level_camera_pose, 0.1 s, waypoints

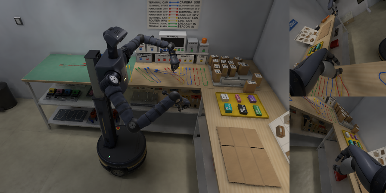R 238 935 1015, 5 100 3, 71 -6 71, 4, tips 16 33 125, 16 60 126, 6 44 74, -10 40 66, -21 39 60. L 241 935 1568, 2 100 -5, -28 5 96, 3, tips 15 -33 125, 16 -60 125, 7 -43 74, -10 -41 66, -21 -39 60. Base. Camera 1091, -2 62 78, 100 3 0
R560734504505600503571494571004t500500500i500500500m500500500r500500500l500500500 L560734642502600495472505596003t500500500i500500500m500500500r500500500l500500500 B500500500

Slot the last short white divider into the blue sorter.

R560734504506600502571494571004i501501500r500501499 L561734642501600495472505596004i500501500m500500499 B530500500
